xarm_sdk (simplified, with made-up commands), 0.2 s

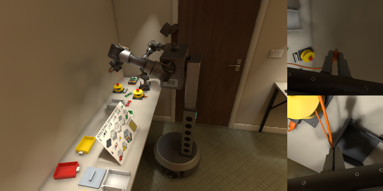R 444 -290 89, 0 -1 -100, 81 -59 1, 2. L 645 79 425, 76 -10 -64, 64 -3 77, 13. Base. Camera -186 1339 1068, 32 -78 -54, -94 -33 -8
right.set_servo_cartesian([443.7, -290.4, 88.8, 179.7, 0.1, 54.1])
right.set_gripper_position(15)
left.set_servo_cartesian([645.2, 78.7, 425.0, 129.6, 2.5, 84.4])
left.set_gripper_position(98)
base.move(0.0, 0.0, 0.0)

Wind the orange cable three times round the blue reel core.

right.set_servo_cartesian([396.5, -253.9, 86.6, 179.9, 0.4, 54.1])
right.set_gripper_position(0)
left.set_servo_cartesian([633.1, 92.0, 424.4, 131.6, 3.1, 83.9])
left.set_gripper_position(1)
base.move(-0.1, 0.0, 0.0)
